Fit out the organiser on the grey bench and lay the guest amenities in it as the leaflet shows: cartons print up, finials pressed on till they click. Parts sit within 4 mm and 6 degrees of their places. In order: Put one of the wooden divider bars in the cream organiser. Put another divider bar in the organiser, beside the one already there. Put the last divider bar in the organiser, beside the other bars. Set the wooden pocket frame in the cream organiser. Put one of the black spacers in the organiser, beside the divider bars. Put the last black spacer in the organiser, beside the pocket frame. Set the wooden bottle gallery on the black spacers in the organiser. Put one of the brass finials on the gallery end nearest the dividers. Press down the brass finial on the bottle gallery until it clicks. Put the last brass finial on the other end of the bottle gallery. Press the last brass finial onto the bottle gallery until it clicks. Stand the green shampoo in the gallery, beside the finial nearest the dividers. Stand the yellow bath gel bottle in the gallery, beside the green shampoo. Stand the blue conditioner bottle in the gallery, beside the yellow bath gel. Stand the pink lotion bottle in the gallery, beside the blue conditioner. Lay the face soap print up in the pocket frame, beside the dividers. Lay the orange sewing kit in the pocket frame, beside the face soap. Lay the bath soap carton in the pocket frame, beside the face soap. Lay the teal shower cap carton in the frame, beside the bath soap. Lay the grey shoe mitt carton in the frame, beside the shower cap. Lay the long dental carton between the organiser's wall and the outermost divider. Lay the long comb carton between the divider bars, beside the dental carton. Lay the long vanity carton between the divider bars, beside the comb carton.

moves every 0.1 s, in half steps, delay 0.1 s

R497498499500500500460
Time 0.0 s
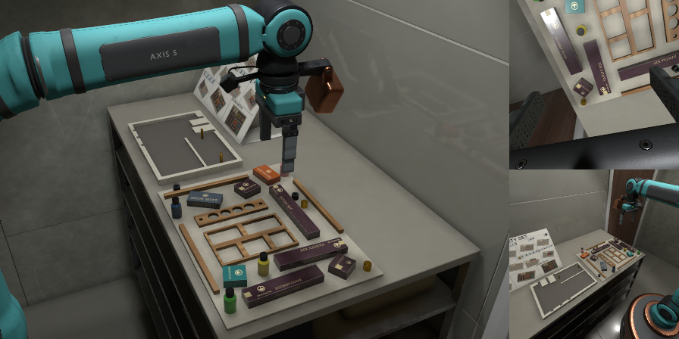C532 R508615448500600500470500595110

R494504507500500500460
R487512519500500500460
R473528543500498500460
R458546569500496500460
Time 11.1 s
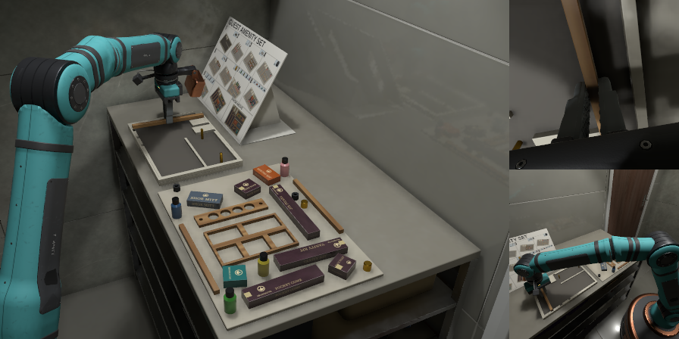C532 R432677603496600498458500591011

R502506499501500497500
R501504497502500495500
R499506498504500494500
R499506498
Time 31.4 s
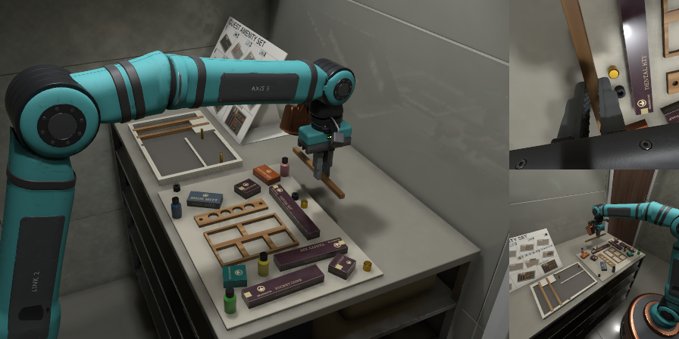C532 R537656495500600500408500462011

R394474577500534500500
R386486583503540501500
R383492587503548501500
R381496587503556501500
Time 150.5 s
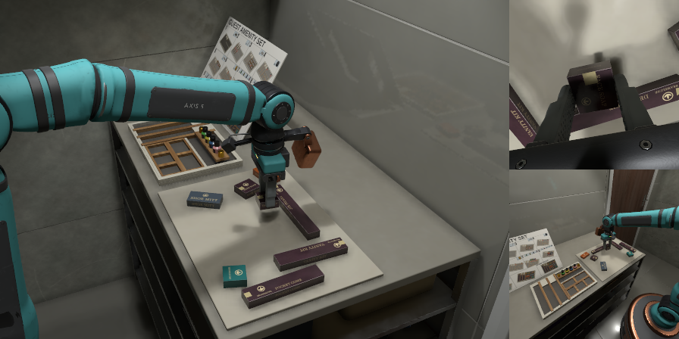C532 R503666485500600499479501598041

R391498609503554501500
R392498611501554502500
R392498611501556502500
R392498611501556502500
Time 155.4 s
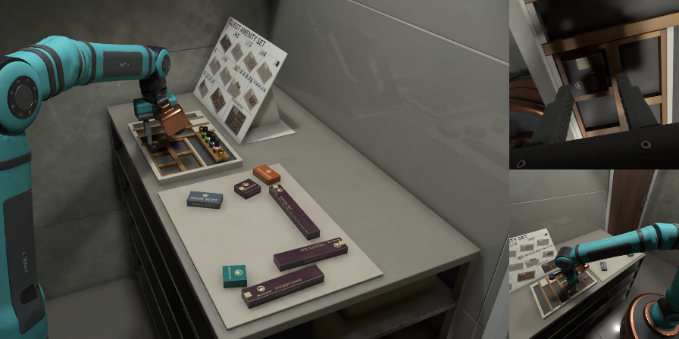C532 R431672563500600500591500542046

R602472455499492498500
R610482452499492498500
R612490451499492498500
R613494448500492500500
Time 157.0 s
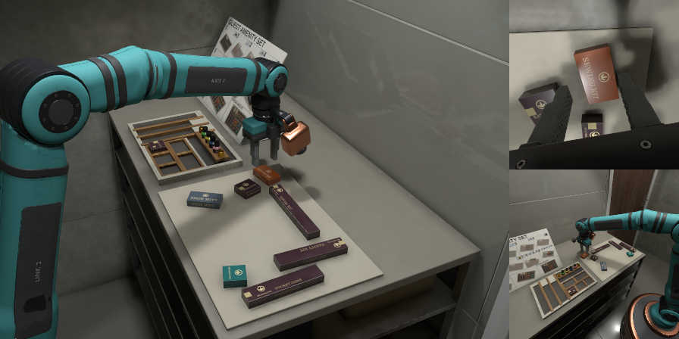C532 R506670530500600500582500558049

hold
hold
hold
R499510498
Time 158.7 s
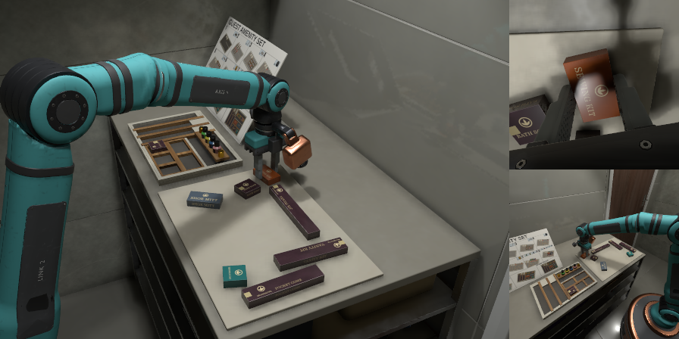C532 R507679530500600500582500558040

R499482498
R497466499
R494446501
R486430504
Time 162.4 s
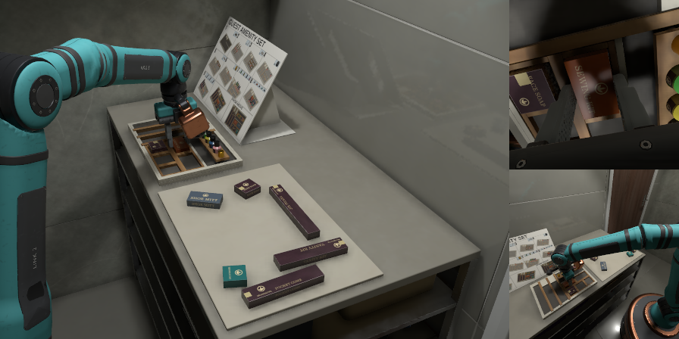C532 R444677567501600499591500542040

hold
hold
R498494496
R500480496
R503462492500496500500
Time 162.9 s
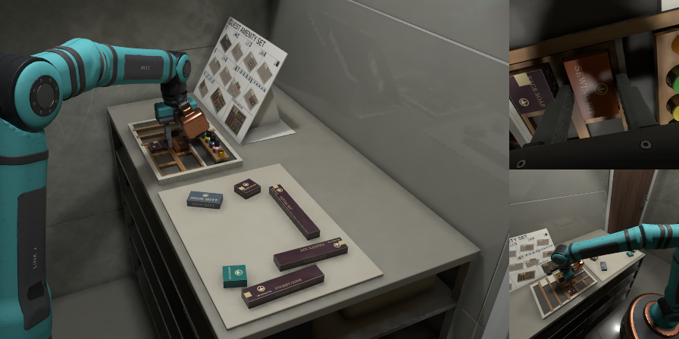C532 R444677567501600499591500542045

R518446477500478500500
R538438457500458500500
R558446433500438500500
R573460418501422502510
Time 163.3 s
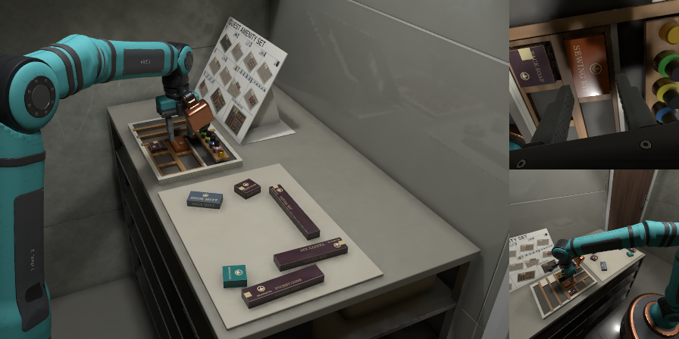C532 R447669564501600499585500552045

R585476406501410502500
R591484399500402500500
R595490394500398500500
R595496393499396498500
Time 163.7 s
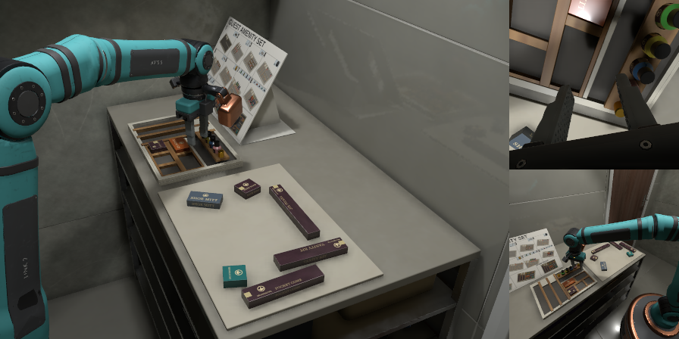C532 R462664548500600500546500589045

R597500394500396500500
R596504392502396499500
R595512394502400499500
R591522399501404497500
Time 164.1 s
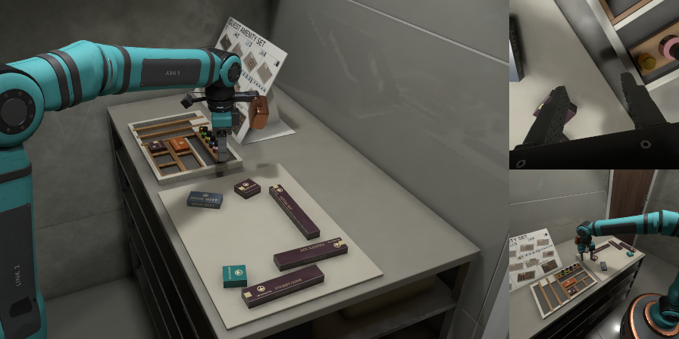C532 R480664529499600500482500598055

R568530422499426498500
R544534450499452498500
R518526477
R505512491499492498500
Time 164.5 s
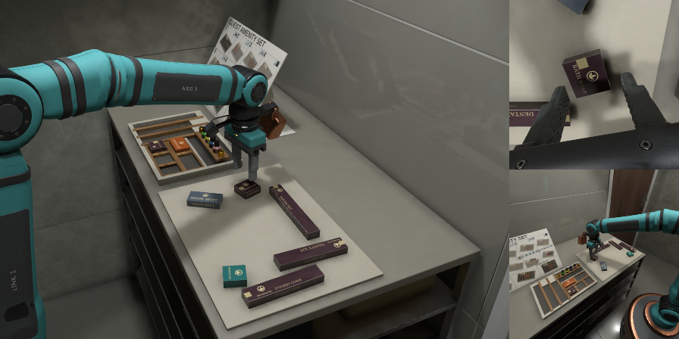C532 R493670514500600500438499578055

R500500496
hold
hold
R499512498
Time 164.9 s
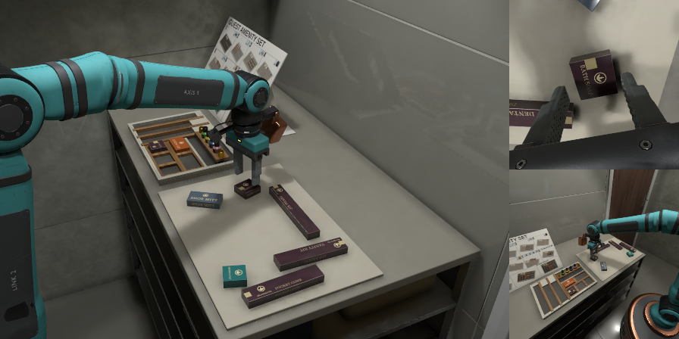C532 R494671513500600500435500576055

R499526498
R499534498
R499532498
R499522498
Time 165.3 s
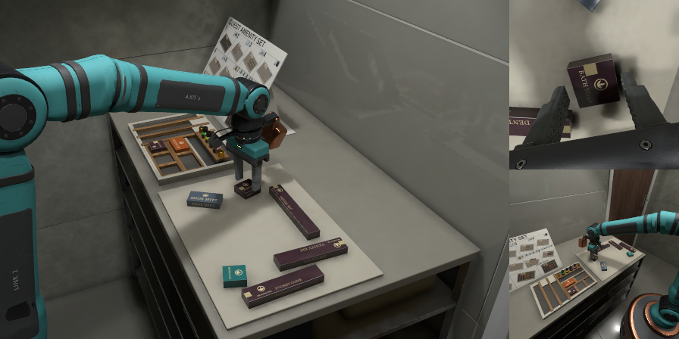C532 R494676513500600500435500576055

R499512498500500500496
hold
R499498498500500500496
R497498499502500499496
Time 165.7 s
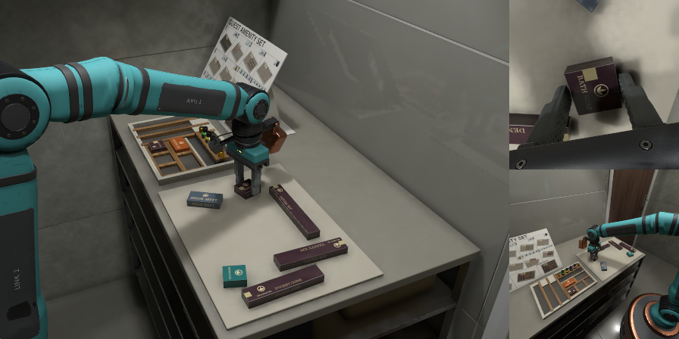C532 R494679513500600500435500576050

hold
R499498498500500500496
hold
R499496498500500500496
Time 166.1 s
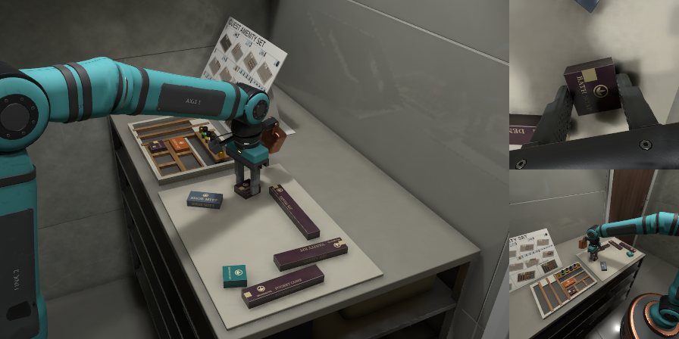C532 R494679513500600500435500576046

hold
R497482499500502500500
R492466501500506500500
R472452515500524500500
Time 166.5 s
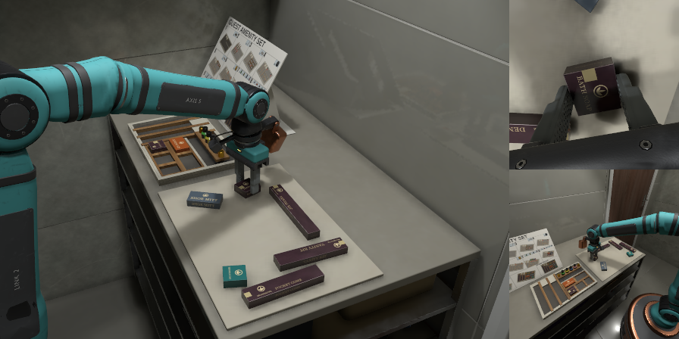C532 R494677513500600500436500577046

R447448528500546500500
R424456545500568500500
R408468554500582500500
R397482563500592500500
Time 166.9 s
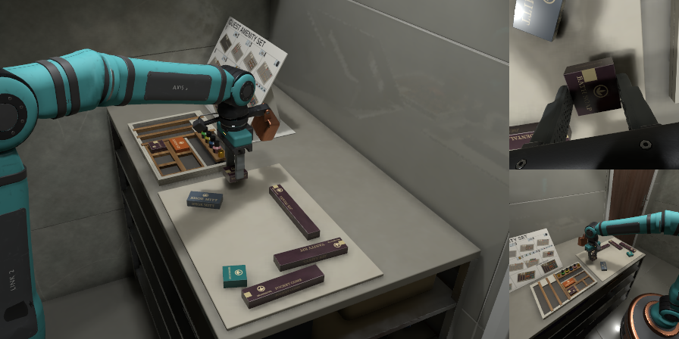C532 R484669519500600500463501593046

R389488566503598501500
R386492568503600501500
R383496567503602501500
R382500570501604502500
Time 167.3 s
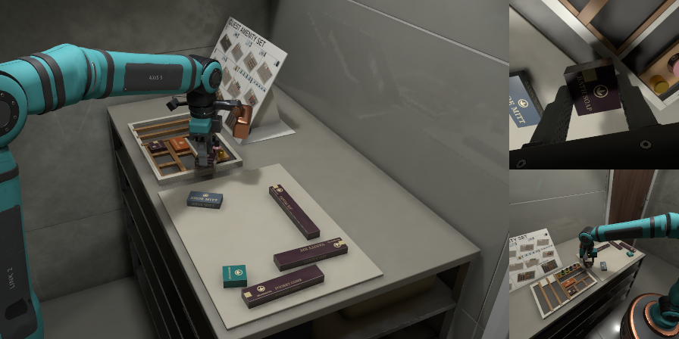C532 R464668532501600500523500597046

R384504569501604502500
R389510566501598502500
R398516560501590502500
R424522545501568502500
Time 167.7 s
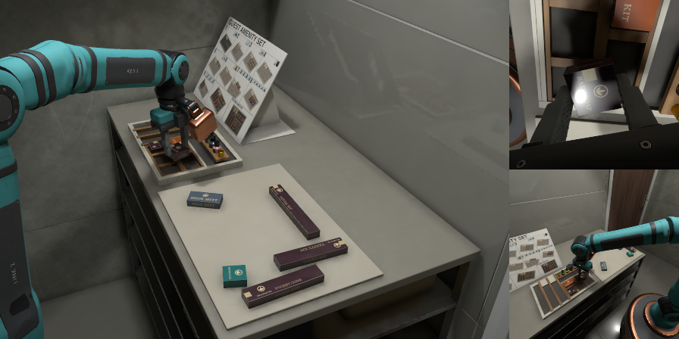C532 R446669543501600500572499569046

R453524527501542502500
R479516512501520502500
R492506501
hold
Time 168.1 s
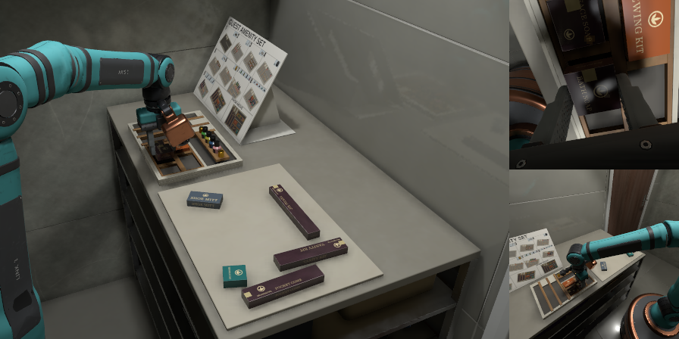C532 R435673550500600500591500542046

hold
hold
R499502498
R499506498
R499510498
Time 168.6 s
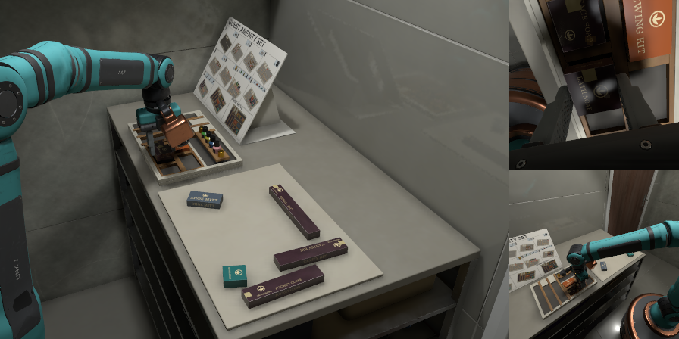C532 R435674550500600500591500542046

R499508498
R499508498
R499508498
R499508498
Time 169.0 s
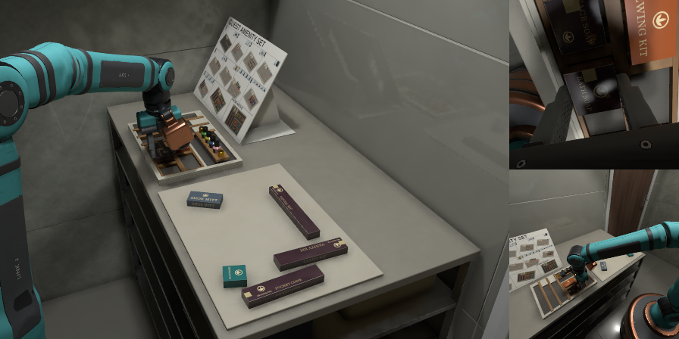C532 R435676550500600500591500542046

R499508498
R499506498
R499504498
hold
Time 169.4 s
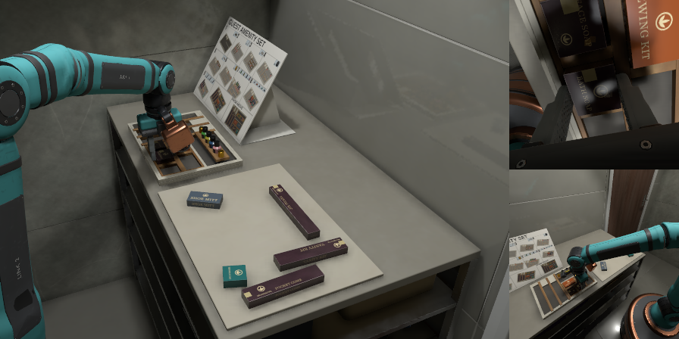C532 R435678550500600500591500542046

R498498496500500500510
R498498496500500500505
hold
hold
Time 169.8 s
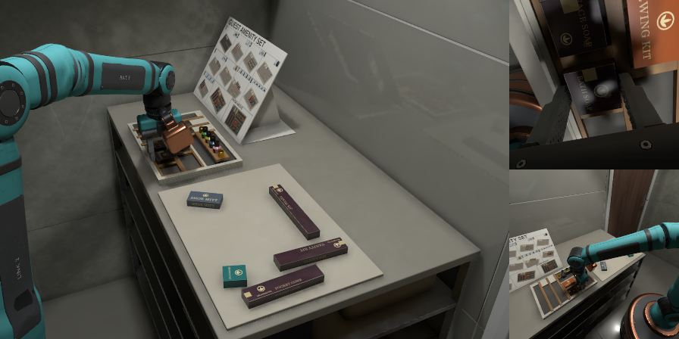C532 R435678550500600500591500542051

R499494498
R499482498
R502466490
R510450469500502500500
R523444444500504500500
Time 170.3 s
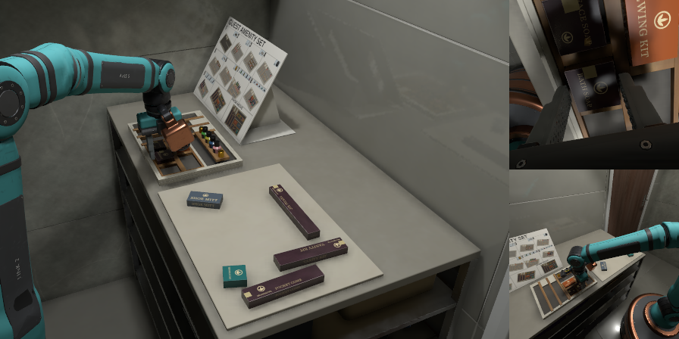C532 R436676549500600500591500542051

R536452418500508500500
R544466402500508500504
R550478390500510500500
R552486385499510498500
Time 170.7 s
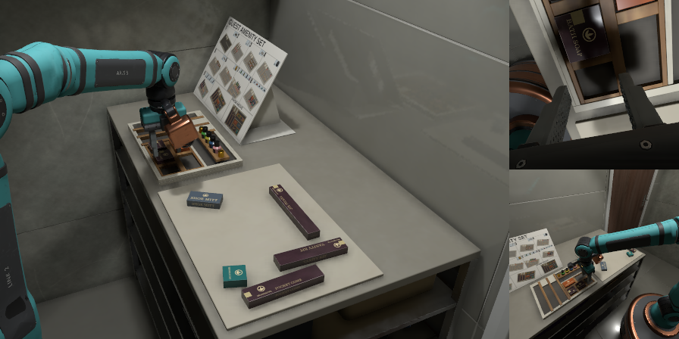C532 R441667537500600500592500538055

R552492381499510498500
R552496381499510498500
R552496381499510498500
R554498380499510498500
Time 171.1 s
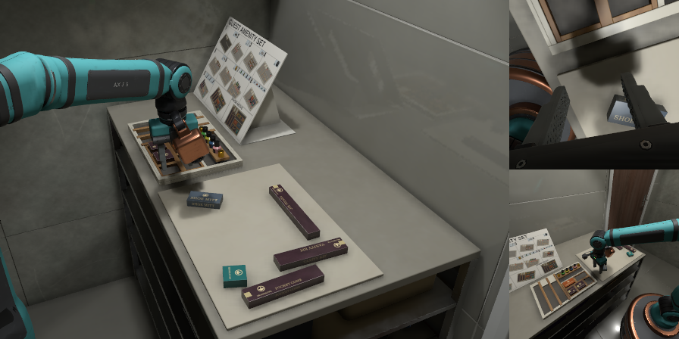C532 R451666516500600500595500532055

R554498380499510498500
R554498380498510501500
R552498381498510501500
R554498380497510499500
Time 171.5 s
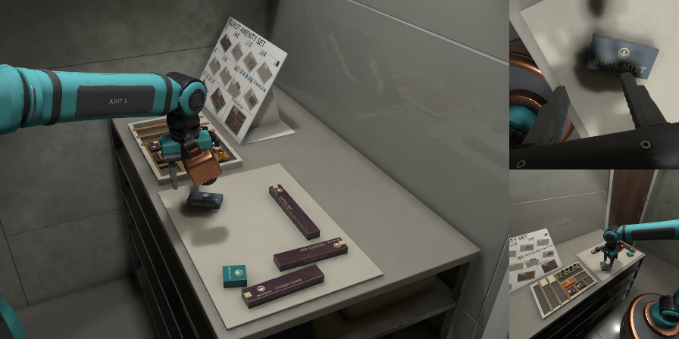C532 R460666497500600501596500527055

R554498380499510498500
R554498380499510498500
R554500380499510498500
R555500382497510499500
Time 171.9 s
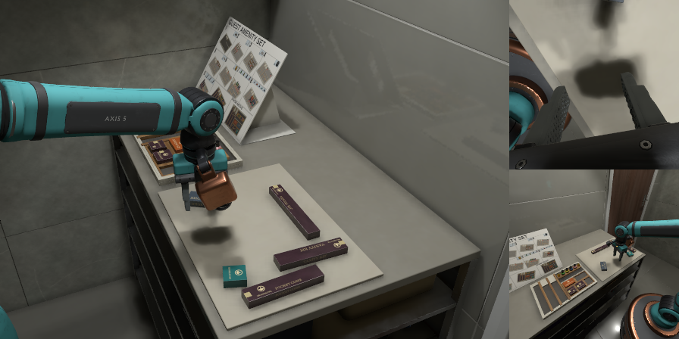C532 R471666473499600501598500520055

R555502382497510499500
R553504383497510499500
R552510385497510497500
R548516391497510497500
